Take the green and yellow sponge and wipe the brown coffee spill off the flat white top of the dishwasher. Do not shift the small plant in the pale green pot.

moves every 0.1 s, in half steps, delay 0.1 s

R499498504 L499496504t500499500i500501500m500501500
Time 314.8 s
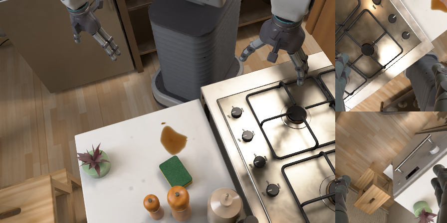C559 R420685423500600500587500451126t500425646i512574647m488574647e370640504 L543660373500600500413500549126t500575645i512426647m488426647e602622445

L488502498499496502500t500494500i500506500m500506500
L472508487496490502500t500489500i500511500m500511500
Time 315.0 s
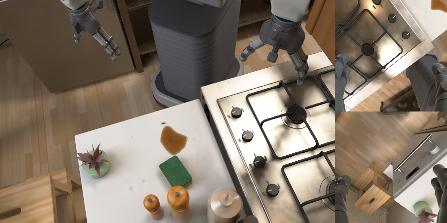C559 R420685423500600500587500451126t500425646i512574647m488574647e370640505 L542660373499600500412500548126t500573646i512428647m488428647e601622445

L448518475494480501500t500495502i500504501m500504501
L427526463492472501500t500482504i500513503m500513503
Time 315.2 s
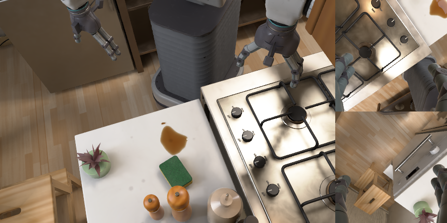C559 R420685423500600500587500451126t500425646i512574647m488574647e370640505 L537662370499600498409500542115t500567646i512435647m488435647e598620443

L414534457490468502500t500499500i500503500m500503500
L412534456489466504500t500501498i500502499m500502499
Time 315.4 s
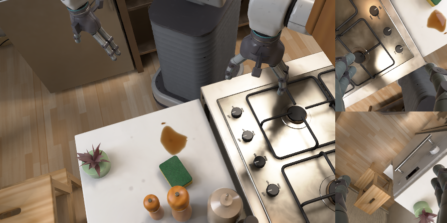C559 R420685423500600500587500451126t500425646i512574647m488574647e370641504 L528666365500600495405501530102t500559649i512440649m488440649e590617439

R500496503 L410534455488464505500t500505497i500498498m500498498e435502447
L410534455488466505500t500494500i500504500m500504500e441522436
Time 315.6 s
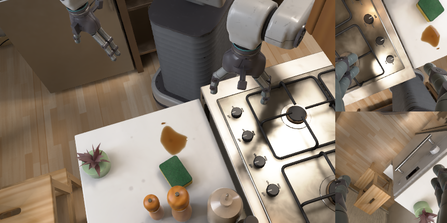C559 R420685423500600500587500451126t500425646i512574647m488574647e370640504 L518670359499600491401501517109t500564646i512438647m488438647e583616434

L413540454488466505500t500475502i500518502m500518502e440532435
L415544456489466504500t500501499i500499499m500499499e437536438
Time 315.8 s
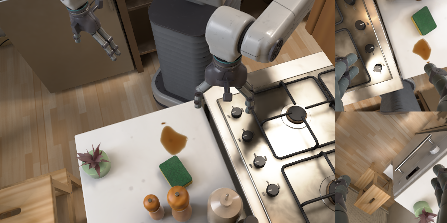C559 R420685423500600500587500451126t500425646i512574647m488574647e370640504 L508675354499599487400500504095t500556647i512443648m488443648e577619427

L415552458489464504500i500494499m500494499e436544437
L422556462489464504500e439546445
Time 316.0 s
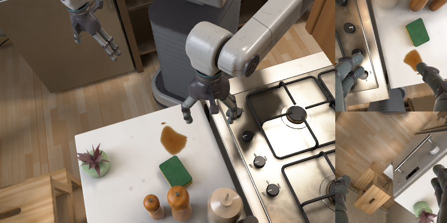C559 R420685423500600500587500451126t500425646i512574647m488574647e370640504 L499681348500599483400499491098t500558647i512442648m488442648e570624421

L430568465486466504500e441552449
L436576468486466504500e443556453
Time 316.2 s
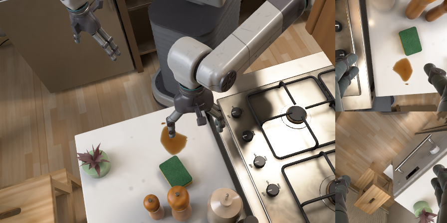C559 R420685423500600500587500451126t500425646i512574647m488574647e370640504 L491689344502598479403497478108t500563646i512438647m488438647e564629415

L442582473489466504500e443556459
L451584478489466504500e444548467
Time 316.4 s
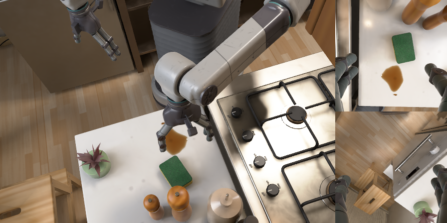C559 R420685423500600500587500451126t500425646i512574647m488574647e370640505 L484698341504597476406495465109t500564645i512438647m488438647e559634411

L464574484490472502500e449538476
L475554490493480502500
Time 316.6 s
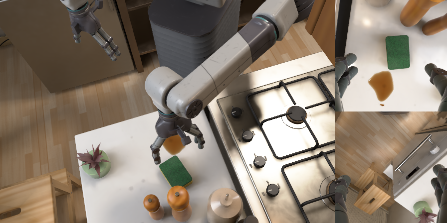C559 R420685423500600500587500451126t500425646i512574647m488574647e370640504 L480707338506596473411493455109t500564645i512438647m488438647e554638408

L487530497496490502500
L496508502496496502500
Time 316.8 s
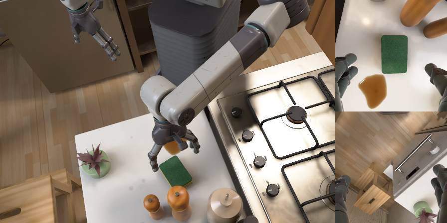C559 R420685423500600500587500451126t500425646i512574647m488574647e370640504 L478711337506596472413492451109t500564645i512438647m488438647e551640408

hold
hold
